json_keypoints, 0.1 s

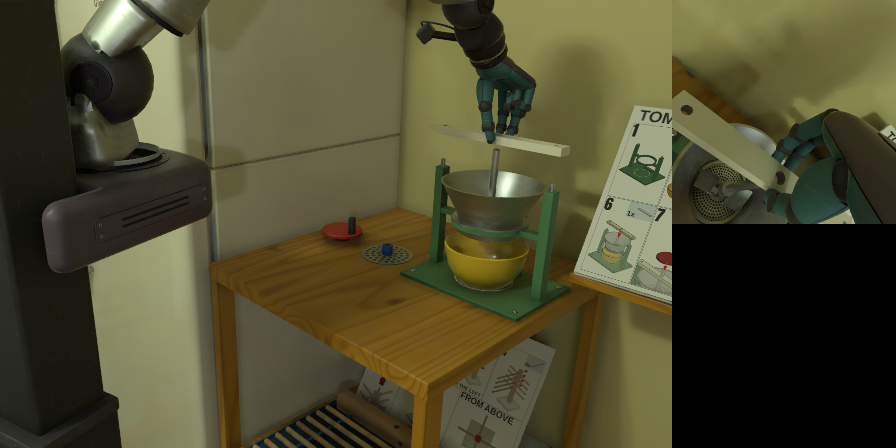R 567 -358 277, -4 -9 -99, 96 -27 -2, 23, tips 15 26 124, 24 64 125, 6 64 125, -10 43 56, -22 42 50. Base. Camera -482 -649 483, 82 47 -33, 50 -86 1
{"arm": {"points": [572.2, -347.3, 396.1, 546.1, -352.2, 277.1, 587.9, -364.1, 276.4], "thumb": [15.1, 25.9, 124.3], "index": [24.0, 64.4, 125.4], "middle": [6.0, 64.2, 125.4], "ring": [-9.9, 43.2, 55.5], "little": [-22.0, 42.1, 50.5]}, "base": [0.0, 0.0, 0.000]}

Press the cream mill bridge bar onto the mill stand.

{"arm": {"points": [570.4, -347.5, 392.3, 552.3, -354.2, 273.0, 579.9, -362.1, 272.7], "thumb": [15.9, 38.4, 121.4], "index": [22.5, 58.9, 123.2], "middle": [5.7, 57.5, 123.1], "ring": [-10.0, 43.4, 55.4], "little": [-21.6, 42.1, 50.4]}, "base": [-0.1, -0.1, 0.000]}
